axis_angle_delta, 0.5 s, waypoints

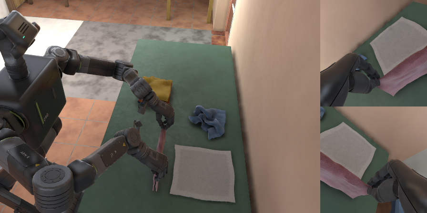R 525 -110 952, 0 0 -100, 100 3 0, 0, tips 15 36 125, 21 51 126, 5 50 125, -13 47 122, -28 49 109. L 519 133 952, 0 0 -100, -100 -3 0, 0, tips 16 -40 125, 22 -53 126, 8 -53 126, -12 -47 121, -28 -49 109. Base. Camera 610 -724 1878, -10 73 -68, 99 15 2

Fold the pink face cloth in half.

right position: -1.6 0.0 -2.6; rotation: 0.48 -0.87 0.06 0.1; thumb: 0.7 4.7 -2.9; index: -0.3 -2.7 -1.4; middle: 0.0 -1.3 -0.8; ring: 0.0 0.0 0.0; little: 0.0 0.0 0.0
left position: -1.5 -0.1 -2.6; rotation: -0.43 -0.90 0.01 0.6; thumb: 0.6 -4.7 -3.0; index: -0.4 2.8 -1.5; middle: -0.3 1.4 -0.9; ring: 0.0 0.0 0.0; little: 0.0 0.0 0.0
base: 0.0 0.0 0.0
